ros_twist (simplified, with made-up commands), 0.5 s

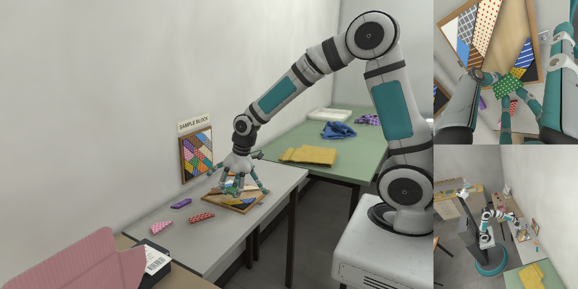R 558 14 63, 23 1 -97, -29 96 -5, 40, tips 0 -27 147, 108 -35 134, 17 23 147, -16 23 147, -104 -34 136. Base. Camera 48 778 542, 57 -76 -32, -81 -59 -4

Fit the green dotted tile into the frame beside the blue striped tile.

twist: {linear: {x: 0.006, y: -0.055, z: -0.037}, angular: {x: -0.13, y: 0.38, z: 0.83}}
gripper: {position: 0.025}
thumb: {thumb_x: 0.000, thumb_y: 0.000, thumb_z: 0.000}
index: {index_x: 0.000, index_y: 0.000, index_z: 0.000}
middle: {middle_x: 0.000, middle_y: 0.000, middle_z: 0.000}
ring: {ring_x: 0.000, ring_y: 0.000, ring_z: 0.000}
little: {little_x: 0.000, little_y: 0.000, little_z: 0.000}
cmd_vel: {linear: {x: 0.000, y: 0.000}, angular: {z: 0.000}}
